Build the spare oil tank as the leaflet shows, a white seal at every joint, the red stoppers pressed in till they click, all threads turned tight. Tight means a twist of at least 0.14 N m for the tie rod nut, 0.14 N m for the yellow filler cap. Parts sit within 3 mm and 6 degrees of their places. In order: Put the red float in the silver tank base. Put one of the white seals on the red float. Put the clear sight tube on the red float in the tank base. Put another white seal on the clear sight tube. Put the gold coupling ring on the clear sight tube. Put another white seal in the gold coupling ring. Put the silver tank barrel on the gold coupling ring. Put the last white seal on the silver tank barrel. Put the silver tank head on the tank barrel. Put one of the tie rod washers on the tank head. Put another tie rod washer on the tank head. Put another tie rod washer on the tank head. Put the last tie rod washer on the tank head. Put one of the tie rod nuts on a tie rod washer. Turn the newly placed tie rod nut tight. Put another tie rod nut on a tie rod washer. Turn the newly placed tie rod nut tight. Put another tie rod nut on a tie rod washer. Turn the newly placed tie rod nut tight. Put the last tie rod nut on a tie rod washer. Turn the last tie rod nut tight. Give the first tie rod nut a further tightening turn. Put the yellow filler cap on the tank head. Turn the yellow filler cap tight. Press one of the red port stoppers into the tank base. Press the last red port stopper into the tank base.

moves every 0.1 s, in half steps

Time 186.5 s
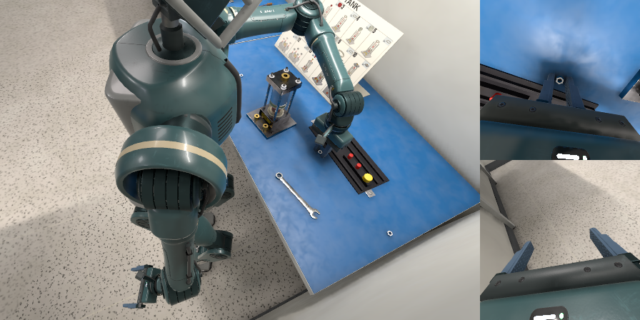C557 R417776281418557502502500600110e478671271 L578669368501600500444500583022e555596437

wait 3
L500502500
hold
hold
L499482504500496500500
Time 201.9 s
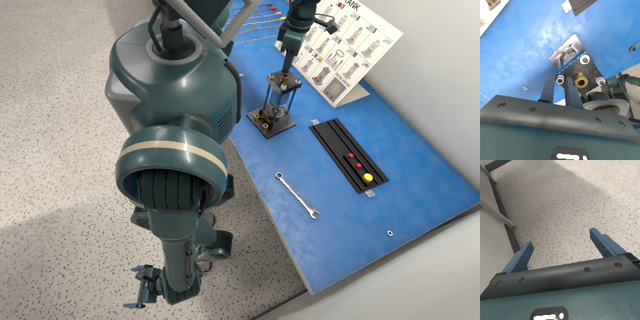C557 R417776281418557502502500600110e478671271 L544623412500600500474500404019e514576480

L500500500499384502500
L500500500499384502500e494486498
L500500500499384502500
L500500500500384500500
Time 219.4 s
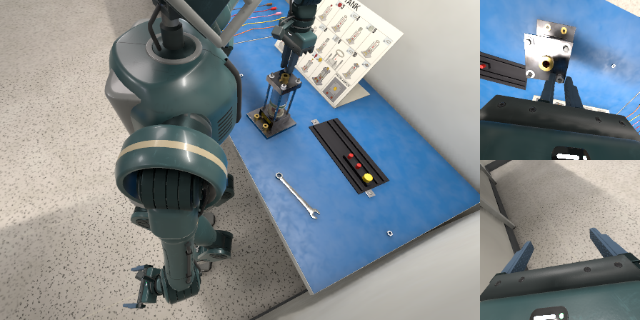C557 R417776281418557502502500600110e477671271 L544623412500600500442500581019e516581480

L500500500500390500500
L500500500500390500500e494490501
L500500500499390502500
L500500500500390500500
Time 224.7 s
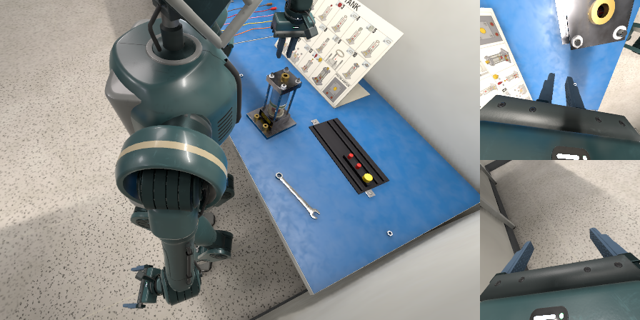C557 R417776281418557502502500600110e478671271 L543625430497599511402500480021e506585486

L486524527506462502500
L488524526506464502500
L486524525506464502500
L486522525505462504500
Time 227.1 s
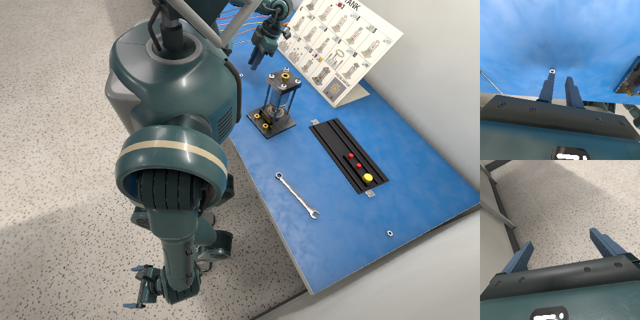C557 R417776281418557502502500600110e478671271 L522655455466593491526500403021e472604490

L479524511498462506500
L478522508498464506500e463516492
L476520504498464506500e459514491
L476518502496464505500e459500491
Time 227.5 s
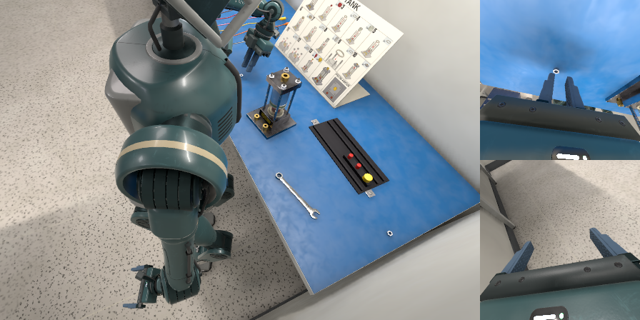C557 R417776281418557502502500600110e477671271 L516660457466592478554500416021e464607488

L476516499496466505500
L478514498498470503500
L488508499499482502500
hold
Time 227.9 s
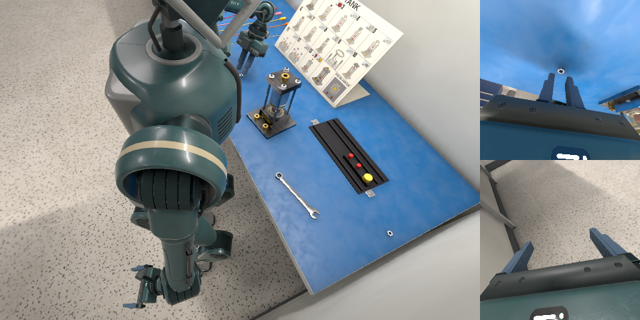C557 R417776281418557502502500600110e478671271 L513662457469591471568500426021e457606486

L500500500
hold
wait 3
L497512498
L494524495
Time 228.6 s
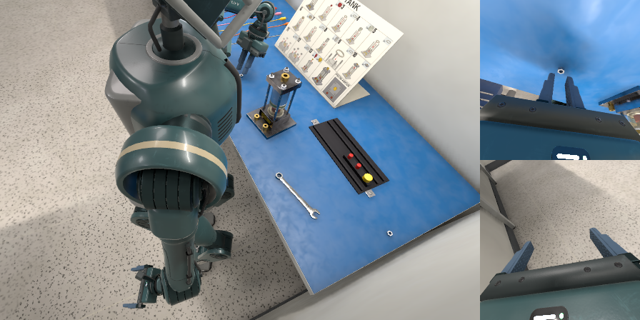C557 R417776281418557502502500600110e478671271 L513662457469591471567500426021e457606486

L494528495
L497520498
L500512500
hold
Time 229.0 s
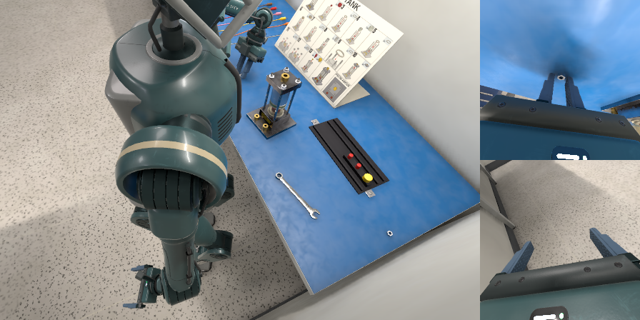C557 R417776281418557502502500600110e478671271 L512667456468590471567500426021e457606487

L500502500501498498486
hold
hold
hold
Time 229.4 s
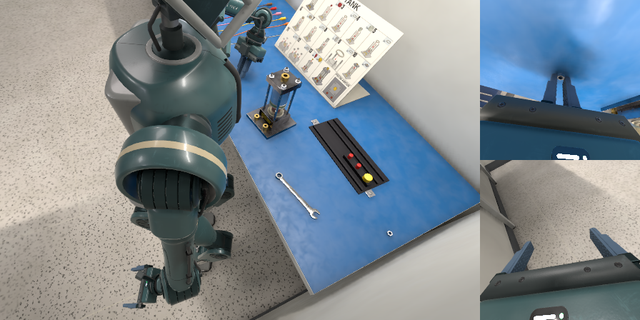C557 R417776281418557502502500600110e478671271 L512667456469591472568501427012e456606486

hold
hold
L504480495
L507458491497502500500e504504501
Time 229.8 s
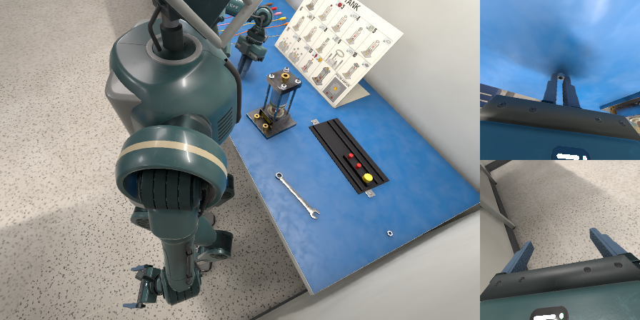C557 R417776281418557502502500600110e478671271 L512665456469591472568500427011e456606486

L513436477499504502500e516506505
L520422465500504500500e534502509
L526414457500504500500e547490514
L530414452499504502500e561484517
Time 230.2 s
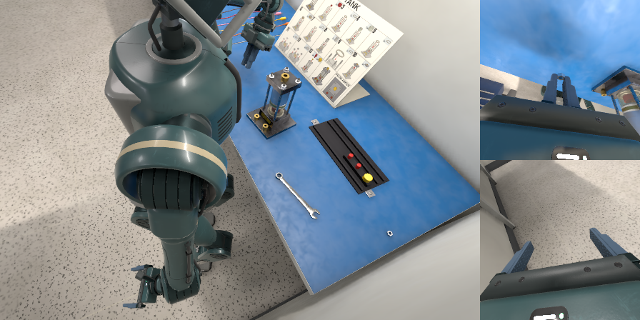C557 R417776281418557502502500600110e477671271 L517649448469591473566500425011e462606488

L532414446499506502500e573478516
L534416443499506502500e584474512
L537422440499506502500
L539424437
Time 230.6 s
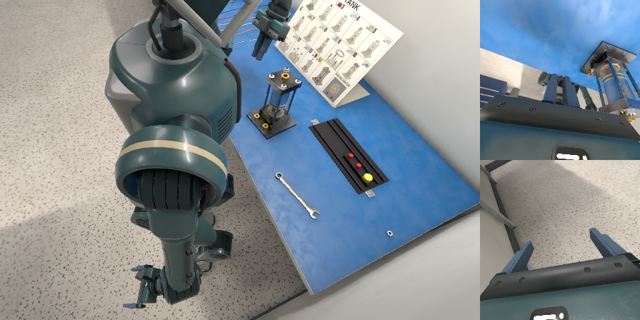C557 R417776281418557502502500600110e478671271 L524632437467591474562500422011e479600491

L541430433500504500500
L544434430500504500500
L545440426499506502500
L546446424
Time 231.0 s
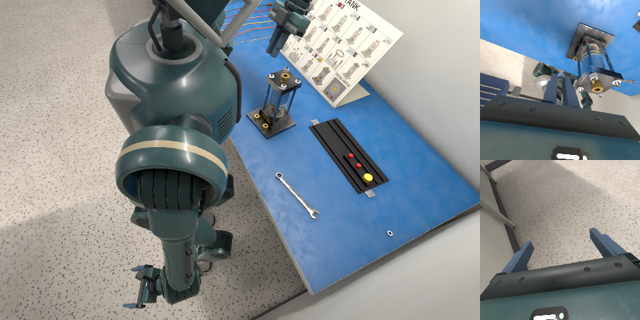C557 R417776281418557502502500600110e478671271 L532620424466591475560501420011e500590488

L548452421498504499500e591446461
L552462419498504499500e587446453
L554482418500506500500
L550502422
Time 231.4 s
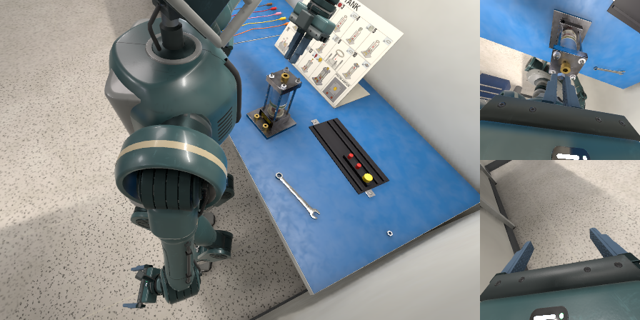C557 R417776281418557502502500600110e477671271 L544612405464591477556501417011e519580478

L536520444500504500500
L520530468
L508524486
hold
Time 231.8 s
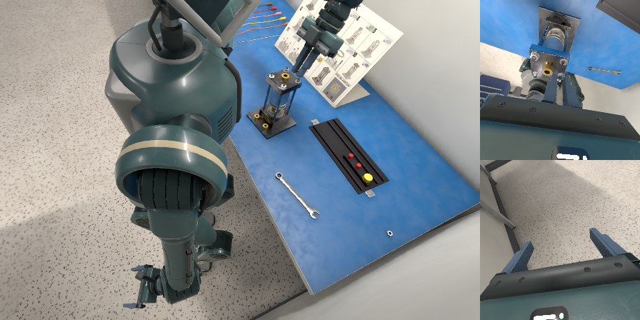C557 R417776281418557502502500600110e477671271 L548617398464590477555501417011e527579473

hold
hold
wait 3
L506508505
L514516508
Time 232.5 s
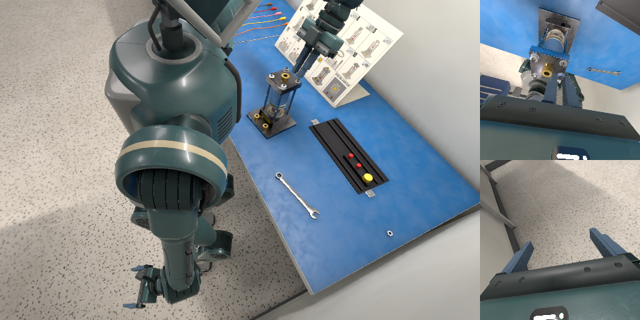C557 R417776281418557502502500600110e477671271 L549618399464590477555500417011e527579473

L512518507
L508514503500502497500
L502512501
L500510500500500500500
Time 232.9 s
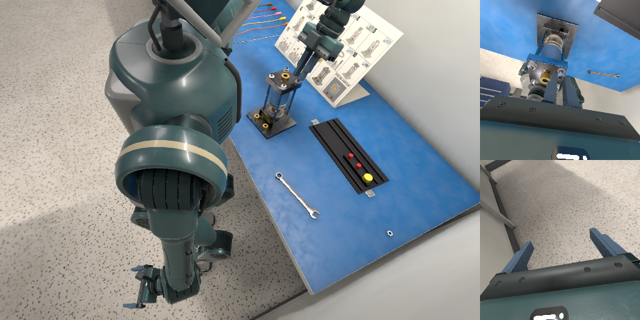C557 R417776281418557502502500600110e477671271 L550621399465591477555500416011e527581473

L500510500
L500510500
hold
hold
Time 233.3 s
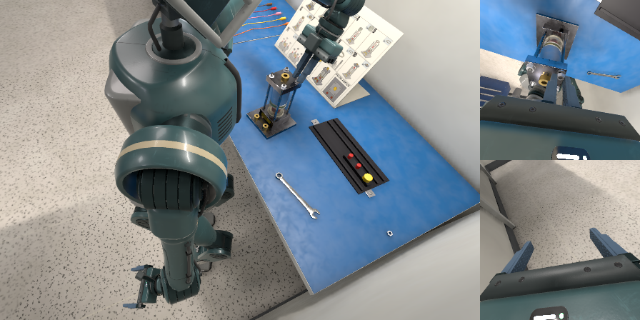C557 R417776281418557502502500600110e477671271 L550622399465591477555500416012e527581473

L500502503500500500510
L500502503500500500507
hold
hold
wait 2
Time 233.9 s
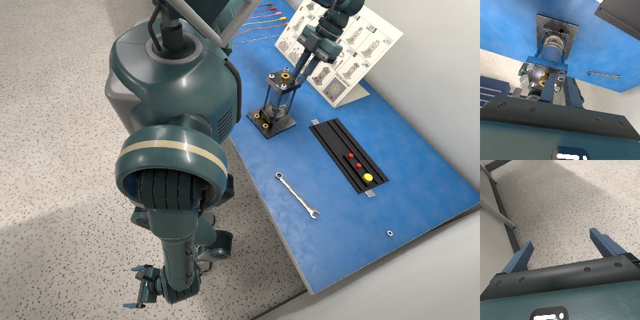C557 R417776281418557502502500600110e477671271 L550622400465591477555500416019e527582473

L503500500507500491500
L503500500513500480500
L502500501518500473500
L502502504519500472500
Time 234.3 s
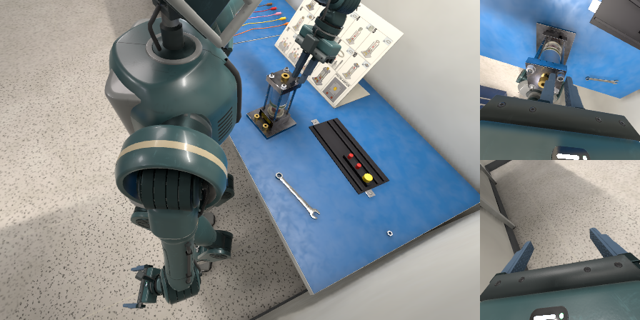C557 R417776281418557502502500600110e477671271 L551622400473595482555500416019e527579473

L505504504519500472500
L503504502518500473500
L503504502516500477500
L503502502513500480500e498480493
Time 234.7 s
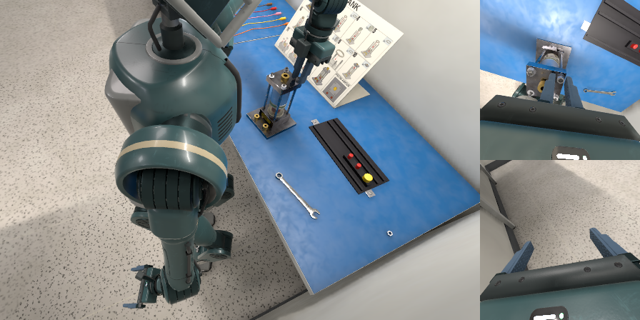C557 R417776281418557502502500600110e477671271 L552623400495600497555500416019e527576471

L502502501507500488500
hold
hold
hold
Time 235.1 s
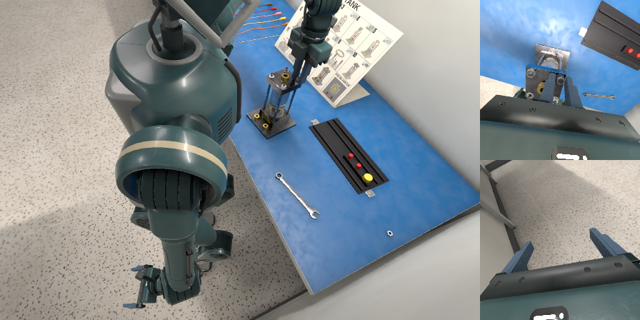C557 R417776281418557502502500600110e478671271 L552623400500600500555500416019e527574471

L501502498500500500490
L501502498500508500500
L500502497500546500500
L498502499502588501500
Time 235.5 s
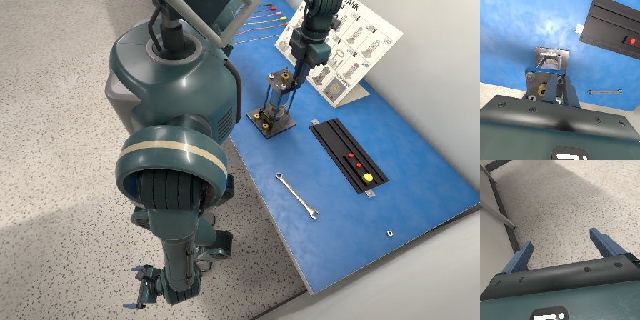C557 R418776281418557502502500600110e478671271 L552623400500600500544500410012e527574471

L498502499503610500500
L498502499501616498496e506510499
L498502499500616500500
L498502499500616500500
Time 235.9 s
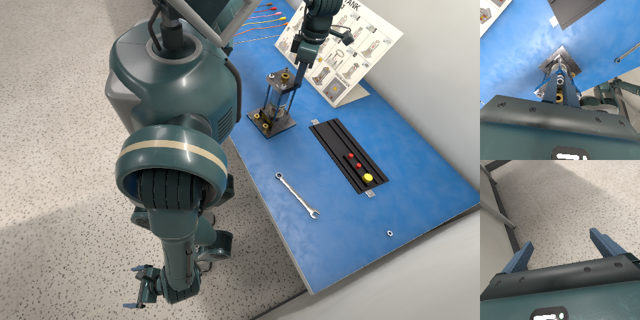C557 R417776281418557502502500600110e477671271 L552623400500600500457500410012e529577471

L498502499500616500500
L498502499500616500500e506514499
L498502499500616500500
L498502499501616498500
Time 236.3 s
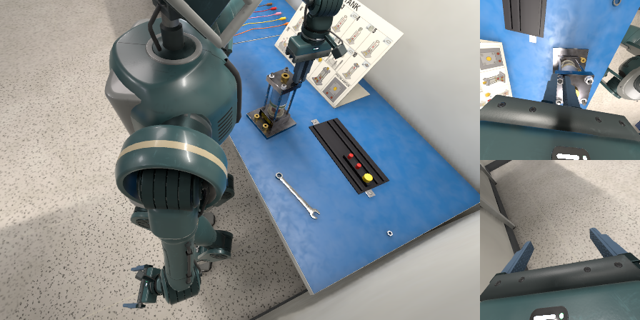C557 R417776281418557502502500600110e477671271 L552623400500600500408500461012e530580471

L498502499501616498500e506512499
L498502499500616500500
L498502499500616500500
L498502499500616500500e504514501
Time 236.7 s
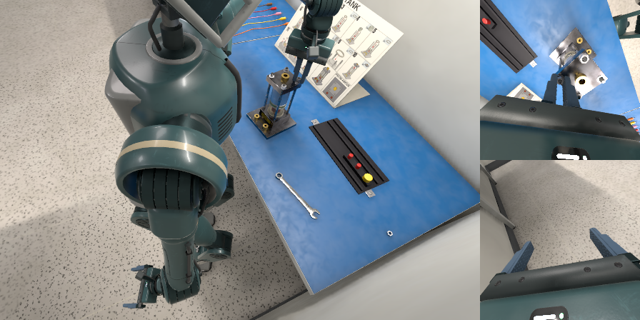C557 R417776281418557502502500600110e477671271 L552623400500600500409500541012e531583471

L498502499501616498500
L497502498501616498500
L497502498500616500500e506512495
L497502498500616500500
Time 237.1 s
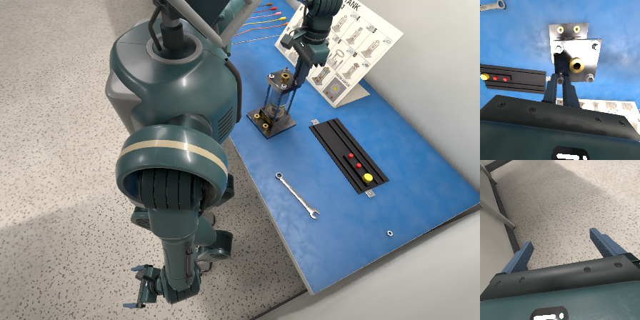C557 R417776281418557502502500600110e477671271 L552624400500600500479500598012e532586470

L497502498500616500500
L497502498500614500500e505512496
L497502498501614498500
L497502498501608498500
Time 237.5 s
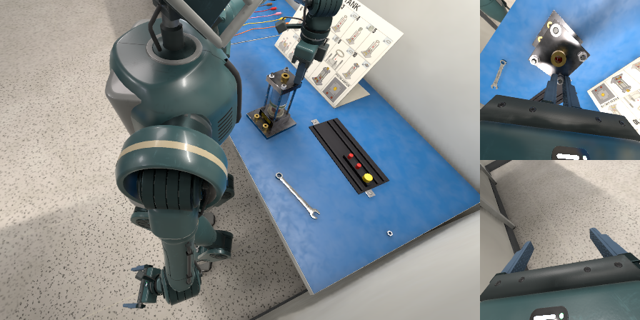C557 R417776281418557502502500600110e478671271 L552624400501600500557500582012e533589470

L497502498502570501500
L497502498502528501500
hold
hold
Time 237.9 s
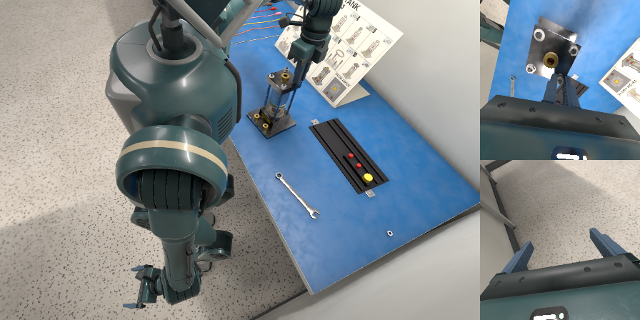C557 R418776281418557502502500600110e478671271 L552624400501600500573499568012e534590469

L497502498499498502510
L497502498499488502507
L500502500500450500500e496490502
L502500501500410500500
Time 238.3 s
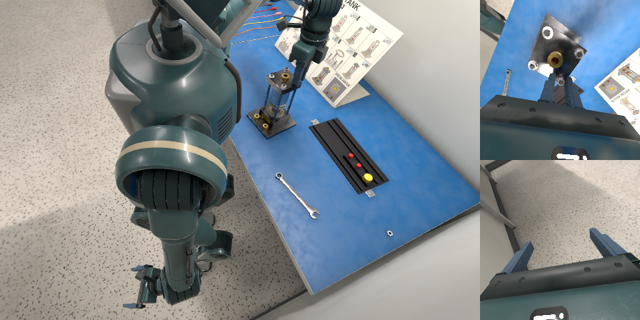C557 R418776281418557502502500600110e478671271 L552624400500600500556500583019e534589469

L500498500500388500500
L500500500499384502500
L500500500499384502500e492482504
L500500500500384500500
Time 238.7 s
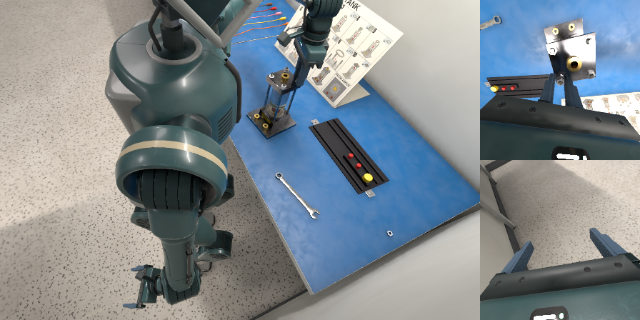C557 R417776281418557502502500600110e478671271 L552624400500600500476500597019e532587470

L500498500500384500500
L500500500499384502500
L502500501497384500500
L500500500500384500500e493484502
